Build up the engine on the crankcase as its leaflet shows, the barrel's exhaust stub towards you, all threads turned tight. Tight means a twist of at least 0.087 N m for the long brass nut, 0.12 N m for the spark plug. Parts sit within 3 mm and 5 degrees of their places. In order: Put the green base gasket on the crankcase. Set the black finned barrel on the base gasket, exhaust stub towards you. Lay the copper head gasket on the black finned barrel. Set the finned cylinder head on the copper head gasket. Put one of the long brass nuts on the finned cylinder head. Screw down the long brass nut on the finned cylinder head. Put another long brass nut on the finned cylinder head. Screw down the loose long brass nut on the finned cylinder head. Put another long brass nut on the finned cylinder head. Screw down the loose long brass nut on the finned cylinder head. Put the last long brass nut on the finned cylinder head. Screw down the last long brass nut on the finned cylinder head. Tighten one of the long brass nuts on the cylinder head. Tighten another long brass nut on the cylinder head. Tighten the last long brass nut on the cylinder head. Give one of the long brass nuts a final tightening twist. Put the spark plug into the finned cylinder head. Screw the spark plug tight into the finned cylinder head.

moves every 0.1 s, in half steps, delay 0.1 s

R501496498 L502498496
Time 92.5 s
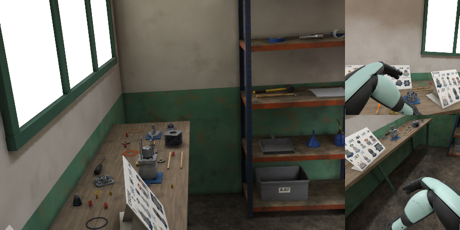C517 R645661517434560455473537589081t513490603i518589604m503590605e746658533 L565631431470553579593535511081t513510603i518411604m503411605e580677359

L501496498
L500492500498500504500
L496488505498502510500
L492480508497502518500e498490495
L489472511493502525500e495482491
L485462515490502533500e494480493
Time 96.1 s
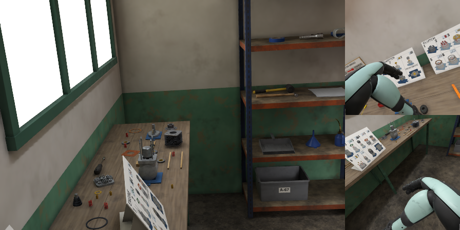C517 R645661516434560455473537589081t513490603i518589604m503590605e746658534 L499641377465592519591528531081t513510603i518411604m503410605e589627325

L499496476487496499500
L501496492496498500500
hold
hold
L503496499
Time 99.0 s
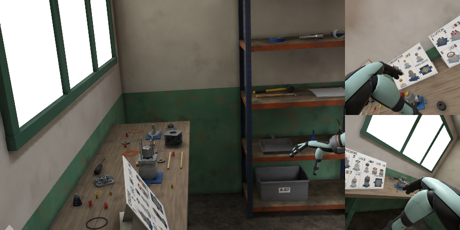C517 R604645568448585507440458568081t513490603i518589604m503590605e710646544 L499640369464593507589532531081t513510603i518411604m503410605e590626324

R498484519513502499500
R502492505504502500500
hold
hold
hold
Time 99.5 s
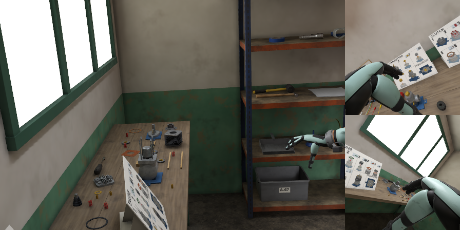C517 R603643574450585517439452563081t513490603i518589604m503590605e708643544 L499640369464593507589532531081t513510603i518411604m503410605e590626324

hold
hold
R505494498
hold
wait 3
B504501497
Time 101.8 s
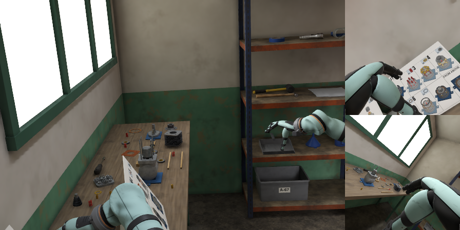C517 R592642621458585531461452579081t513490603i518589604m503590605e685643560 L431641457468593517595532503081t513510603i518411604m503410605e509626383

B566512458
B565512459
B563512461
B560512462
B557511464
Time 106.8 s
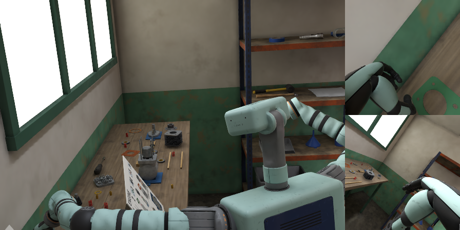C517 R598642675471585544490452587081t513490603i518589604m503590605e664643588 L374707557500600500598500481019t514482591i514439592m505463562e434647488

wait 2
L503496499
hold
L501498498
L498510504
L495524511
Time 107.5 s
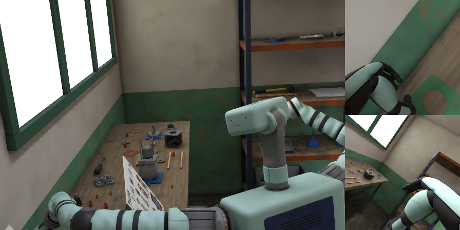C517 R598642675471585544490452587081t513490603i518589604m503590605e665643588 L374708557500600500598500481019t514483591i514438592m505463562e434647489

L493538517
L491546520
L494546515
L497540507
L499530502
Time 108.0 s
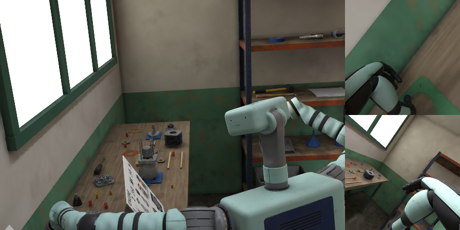C517 R598642676471585544490452587081t513490603i518589604m503590605e664643588 L372720562500600500598500481019t514483591i514438592m505463562e436655497

L501520498
L503512499
L503506499500498500500
hold
hold
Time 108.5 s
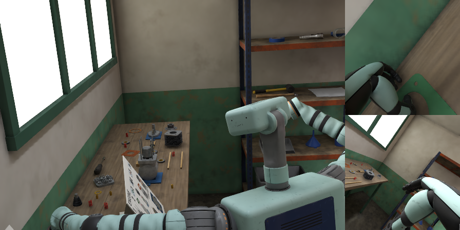C517 R598642675471585544490452587081t513490603i518589604m503590605e665643588 L372725562500600500598500482019t514482591i514438591m505463562e437659499

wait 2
Lt501494500i501506501
Lt501489500i501511501
Li501511501
Lt500499500i500501500
Lt500499499i500501499m500500498
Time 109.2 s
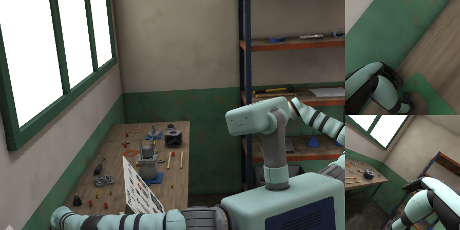C517 R598642675471585544490452587081t513490603i518589604m503590605e664643588 L372725562499600500598501482008t514475591i515446591m505463562e437659500

L502504496t501497498i501503498m500500497
hold
Lt501495499i501504499m500500497
Li500505499m500500497
hold
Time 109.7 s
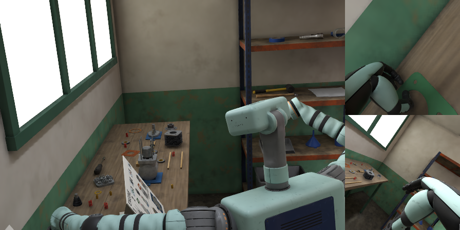C517 R598642675471585544490452587081t513490603i518589604m503590605e664643588 L372725562500600500598500482008t515475590i515446590m505463559e437659500

hold
Lt500495498m500500497
hold
hold
Lm500500498
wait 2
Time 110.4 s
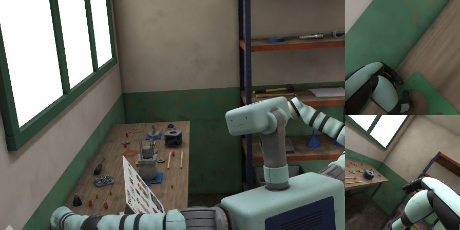C517 R598642675471585544490452587081t513490603i518589604m503590605e664643588 L372725562500600500598500482007t515474590i515446591m505463554e437659500

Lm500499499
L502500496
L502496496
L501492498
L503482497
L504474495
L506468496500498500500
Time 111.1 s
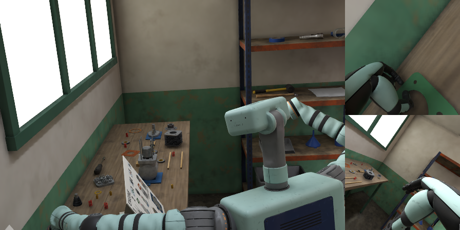C517 R598642675471585544490452587081t513490603i518589604m503590605e665643588 L372723562500600500598500482008t515474590i515446591m505462553e437658499

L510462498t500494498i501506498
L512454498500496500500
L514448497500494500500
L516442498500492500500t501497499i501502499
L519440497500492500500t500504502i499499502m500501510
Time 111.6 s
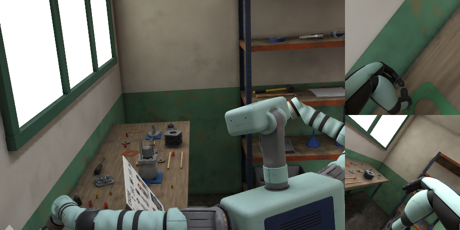C517 R598642675471585544490452587081t513490603i518589604m503590605e665643588 L374713562500600500599500485000t515469588i516451589m505462553e435651495

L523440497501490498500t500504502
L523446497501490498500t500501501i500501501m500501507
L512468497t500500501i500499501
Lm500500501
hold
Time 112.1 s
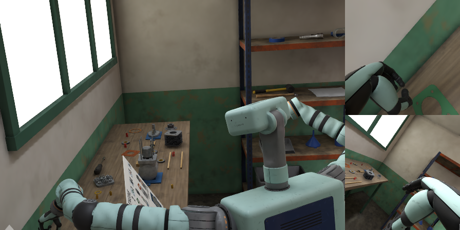C517 R598642675471585544490452587081t513490603i518589604m503590605e665643588 L379699561500600500600500493001t515471590i516451591m505464561e435643492

Lt500503500i500497500
L499502491500502500500t499508500i499492500
L497510486500506500500t499511501i498489500
L496522479500510500500t499510501
L493534475500512500500t499506500
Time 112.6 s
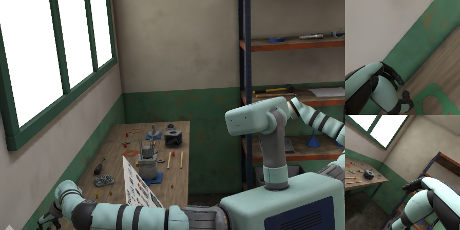C517 R598642675471585544490452587081t513490603i518589604m503590605e665643588 L378701560500600500600500491011t514477590i515444592m505464562e435643491

L495532481500510500500
L497522488
L499510493500502500500
hold
hold
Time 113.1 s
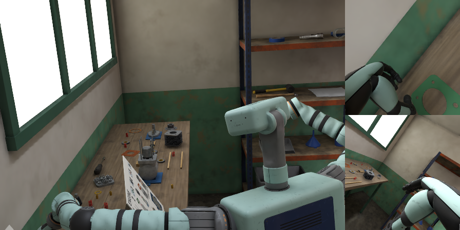C517 R598642675471585544490452587081t513490603i518589604m503590605e665643588 L377709556500600500599500484019t513483590i514439592m505464562e434646487

hold
L498508504
L495520511
L492534518
L491544522
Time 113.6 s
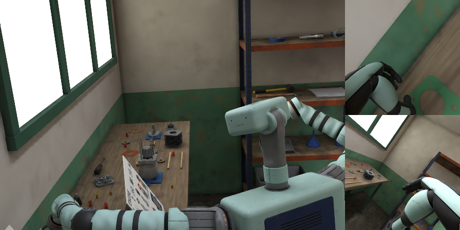C517 R598642675471585544490452587081t513490603i518589604m503590605e664643588 L376712558500600500599500483019t513483590i514439592m505464562e434648490

L492544518
L495540511
L499530502
L501520498
L503512499
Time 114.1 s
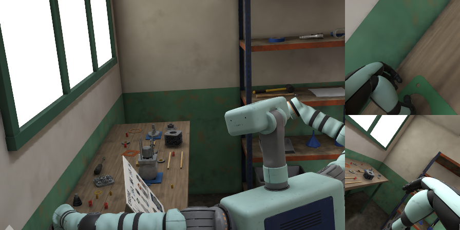C517 R598642675471585544490452587081t513490603i518589604m503590605e665643588 L374723562500600500599500483019t513483590i514439592m505464562e436656497

L501506498
hold
hold
Lt500497500i500502500
Lt501492500i501508501
Li501505501
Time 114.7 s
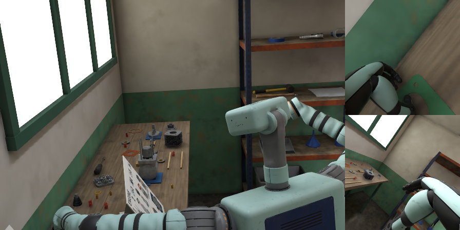C517 R598642675471585544490452587081t513490603i518589604m503590605e664643588 L374725562500600500599500484019t513483590i514439591m505464562e437657498

Lt500498500i500502500m500500499
L503502497t500497499i500503499m500500497
Lt500496498i500504498
Lm500500497
Lt501496499i501504499m500500497
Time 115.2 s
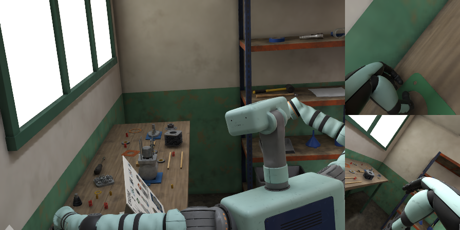C517 R598642675471585544490452587081t513490603i518589604m503590605e664643588 L374725562500600500599500484008t514475590i515446590m505464560e436657498

hold
Lt501496499i501505499m500500497
Lt501495499
hold
Lm500500498
hold
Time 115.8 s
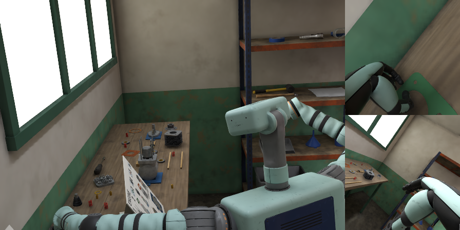C517 R598642675471585544490452587081t513490603i518589604m503590605e664643588 L374725562500600500599500483007t514475590i515446591m505464555e436657498

hold
Li500506498m500499498
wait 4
L503500499
L503498499
L501496498
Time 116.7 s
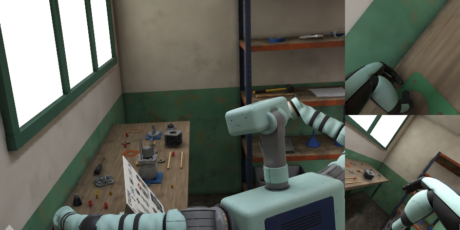C517 R598642675471585544490452587081t513490603i518589604m503590605e664643588 L374725562500600500599500483008t514475590i515446591m505463553e436657498

L501490498
L503482497
L503476497t500494497i501506498
L505468498500498500500
L510462498500496500500
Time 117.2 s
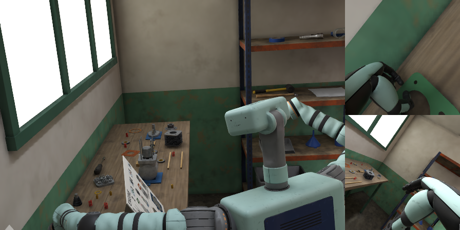C517 R598642675471585544490452587081t513490603i518589604m503590605e665643588 L374721562500600500599500484008t515475591i515447591m505463553e436656497

L512456497500496500500
L514450497500494500500
L514444497500492500500
L519442497501492498500
L521440496501492498500
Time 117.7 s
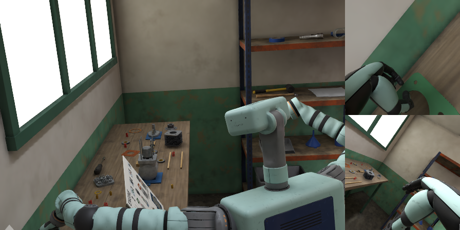C517 R598642675471585544490452587081t513490603i518589604m503590605e665643588 L378708562500600500599500489008t515475590i515447591m505463553e435648494

L523438497500490500500
L528438497500490500500
L528438497498490499500
L528438497498488499500
L528438497501488498500
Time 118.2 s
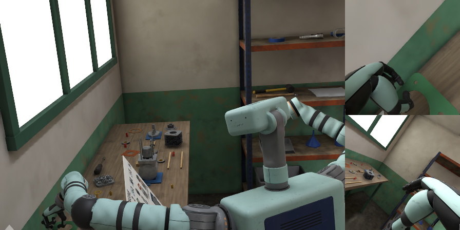C517 R598642675471585544490452587081t513490603i518589604m503590605e665643588 L385692561500600500600500499008t515475590i515447591m505463553e435639491

L529440497501488498500
L530440496498488499500
L532440496498488499500
L534442497500488500500
L534442497500488500500
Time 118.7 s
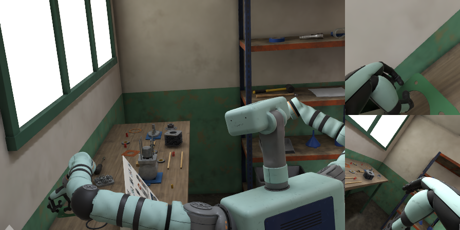C517 R598642675471585544490452587081t513490603i518589604m503590605e665643588 L393676561500600501599500511008t515475590i515447591m505463553e436631490

L535444495498486499500
L537444496498486499500
L538446497500486500500
L540446498500486500500
L541448496498486499500
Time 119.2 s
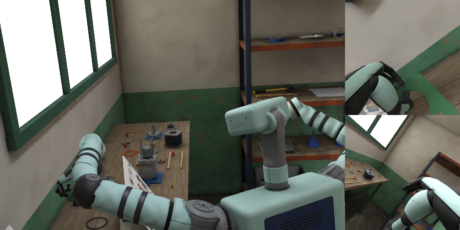C517 R598642675471585544490452587081t513490603i518589604m503590605e664643588 L403661560499600501597500524008t515475590i515447591m505463553e438623490

L543448497498486499500e520456515
L543450497499484497500e525448513
L545450496500484500500e526450515
L548452494500484500500e527452514
L548454494498484499500e530452515
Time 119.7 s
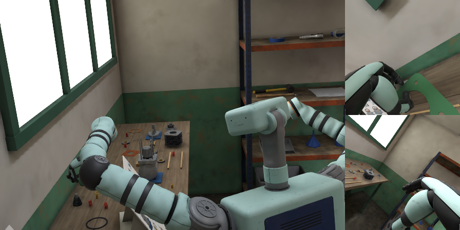C517 R598642675471585544490452587081t513490603i518589604m503590605e665643588 L415648559500600501593500538008t515475590i515447591m505463553e444611493

L550458495498484499500e534450517
L551460493500482500500e532456516
L553460494500482500500e535458515
L554464495499482497500e536460518
L554466495499482497500
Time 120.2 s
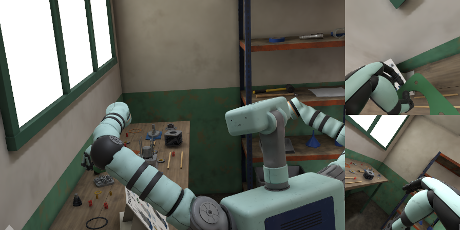C517 R598642675471585544490452587081t513490603i518589604m503590605e664643588 L429637558500600500585500552008t515475590i515447591m505463553e452598495

L557470494500482500500
L558474492500480500500
L557476494498480499500
L559480495498480499500
L561482494501480498500
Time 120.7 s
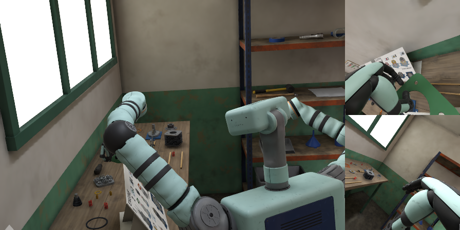C517 R598642675471585544490452587081t513490603i518589604m503590605e664643588 L445630558499600500574500567008t515475590i515447591m505463553e461589498

L562486492501480498500
L562490492498480499500e541476515
L561494494498478499500e540478517
L561496494501478498500e530486517
L561500494501480498500e526490515
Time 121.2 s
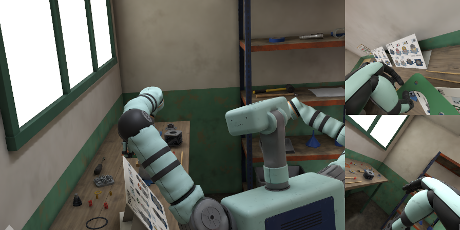C517 R598642675471585544490452587081t513490603i518589604m503590605e664643588 L463627556499600500559500581008t515475590i515447591m505463553e471583501

L560504493500478500500t499494498i501506497e523492517
L560508493501478498500e518496519
L560512493501478498500e512500518
L560514493499478497500
L558518492499478497500
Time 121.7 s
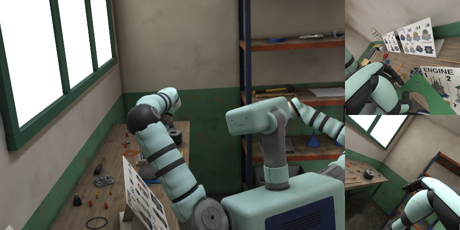C517 R598642675471585544490452587081t513490603i518589604m503590605e664643588 L480630555499600500540500592008t514475591i515447591m505463553e477581505

L555522493501478498500e486520527
L553524494501478498500e486522527
L553526492501478498500e488522528
L549528493501478498500e488522528
L546528494501480498500e491522527
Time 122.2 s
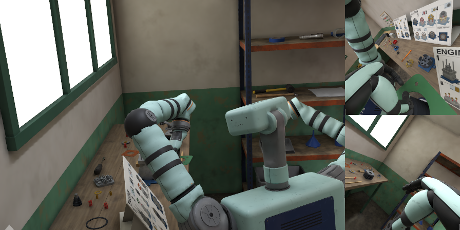C517 R598642676471585544490452587081t513490603i518589604m503590605e664643588 L496637554499600500520500598008t514475591i515447591m505463553e474585511

L539526495501482498500e490522524
L531522494501484498500
L524516495502488496500
L518514494502492496500
L512510497501494498500
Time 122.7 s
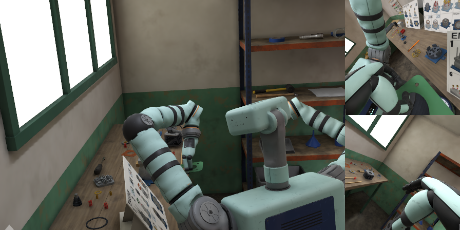C517 R598642676471585544490452587081t513490603i518589604m503590605e664643588 L506643554500600500506500600008t513475591i515447591m505463553e472590516

L508504497
hold
hold
hold
L497498497500498500500
hold
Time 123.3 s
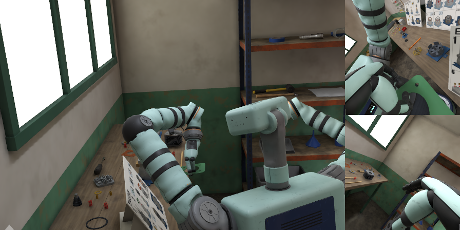C517 R598642675471585544490452587081t513490603i518589604m503590605e664643588 L507644554500600500504500600008t513475591i515447591m505463553e471592518

B502498501
B505494504
B508490506
B512487508
B516483511
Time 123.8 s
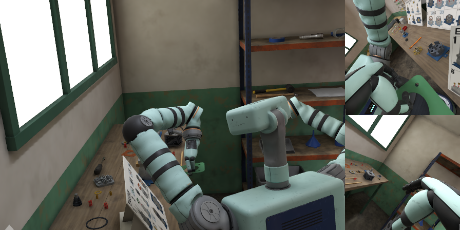C517 R597642678470585543489452587081t513490603i518589604m503590605e665643592 L507644555500600500502500600008t513475591i515447591m505463553e472592520

B520479513
Lt502493497 B523475515
B526472518
L503498499 B529469520
B531466522
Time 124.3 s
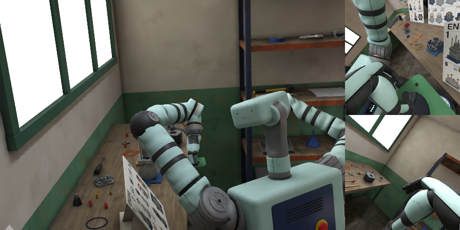C517 R593642695468585542484452586081t513490603i518589604m503590605e665643613 L510645568500600500496500600008t514475591i515447591m505463553e476592530

B534463524
B537460525
B540458526
B542456528
B544454530
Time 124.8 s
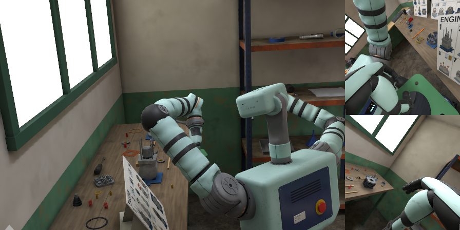C517 R584642724464585538476452584081t513490603i518589604m503590605e663643649 L513645589500600500487500599008t514475591i515447591m505463553e483592548

B546452531
B547451532
B548449533
B549448533
B550448533
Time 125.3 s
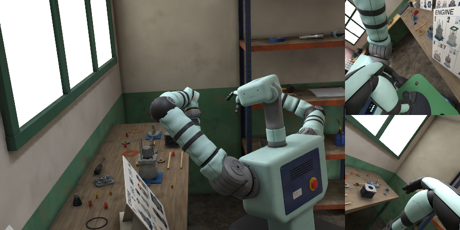C517 R567642759460585534466452581081t513490603i518589604m503590605e655643694 L513645617500600500475500597008t514475591i515447591m505463553e489592572

B550448533
B550447534
B549448534
B549448533
B548449532
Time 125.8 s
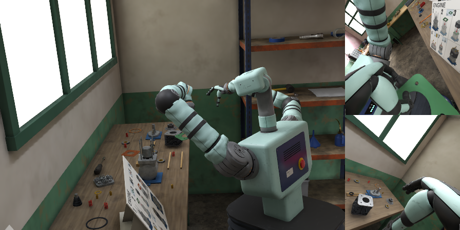C517 R545643795456585528456452576081t513490603i518589604m503590605e640643741 L510645647500600500463500593008t514475591i515447591m505463553e491592599

B547450532
B546452531
B545453530
B543455529
B541457528
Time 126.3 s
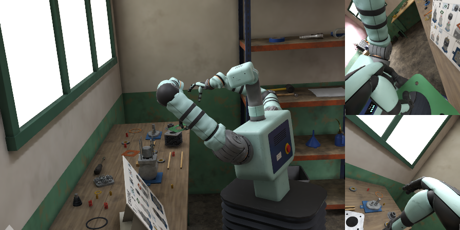C517 R520642825452585522447452570081t513490603i518589604m503590605e621643784 L504645674500600500452500587008t514475591i515447591m505463553e491592624

B538459526
B536462524
B533465523
B530467521
B527470518
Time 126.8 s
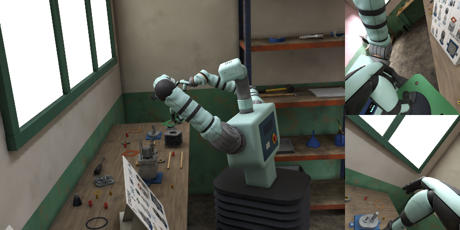C517 R497643847450585517440452564081t513490603i518589604m503590605e602643816 L496645695500600500443500582008t514475591i515447591m505463553e488592644

B524474516
B521478514
B517482512
B514485510
B510488507
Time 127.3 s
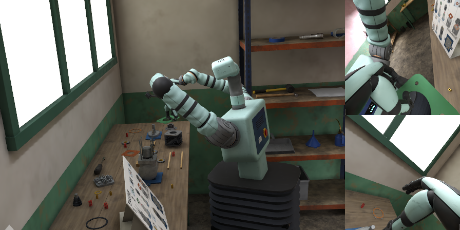C517 R482643860450585514436452560081t513490603i518589604m503590605e589643835 L490645708500600500438500579008t514475591i515447591m505463553e486592656

B507492505
hold
hold
hold
hold
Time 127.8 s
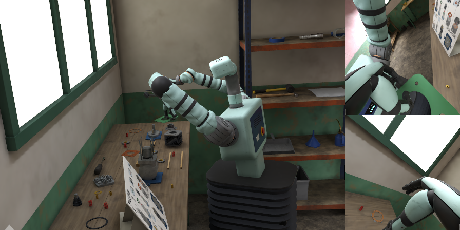C517 R478643863449585514435452559081t513490603i518589604m503590605e585643840 L489645711500600500437500578008t514475591i515447591m505463553e485592660

hold
hold
hold
hold
hold
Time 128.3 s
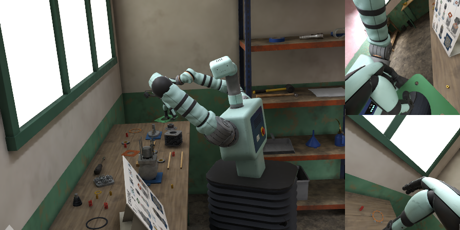C517 R478643863449585514435452559081t513490603i518589604m503590605e585643840 L489645711500600500437500578008t514475591i515447591m505463553e485592660

L499496497500496500500
L497496503500492500500
R501498498 L492494509500488500500
L487494516500482500500
L480496522502474501500
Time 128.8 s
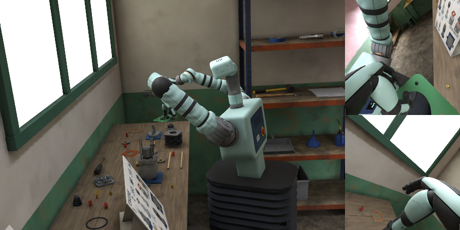C517 R478642862449585514435452559081t513490603i518589604m503590605e585643840 L488644712500600500433500574008t514475591i515447591m505463553e484592661

L474496526502470501500
L472500529500468500500
L471506533500466500500
L470514535502466501500
L470520535502468501500
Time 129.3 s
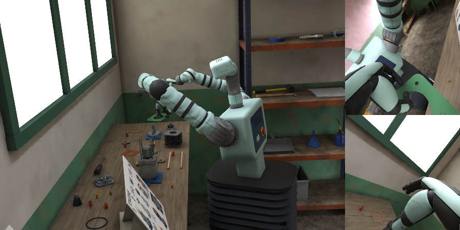C517 R478642862449585514435452559081t513490603i518589604m503590605e585643840 L480644721500600499414501551008t514475591i515447591m505463553e481597667

L469526532502466501500
L470530530502466501500
L472536529502468501500
L475540528501470503500
L480536522501474503500
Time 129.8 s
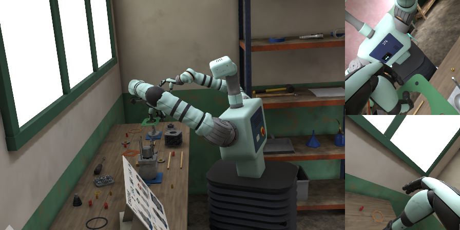C517 R478642863449585514435452559081t513490603i518589604m503590605e585643840 L471653731501600500402501522008t514475591i515447591m505463553e476605672

L487530516502480501500
L492522508502486501500
L497512503502492501500
L500504500
hold
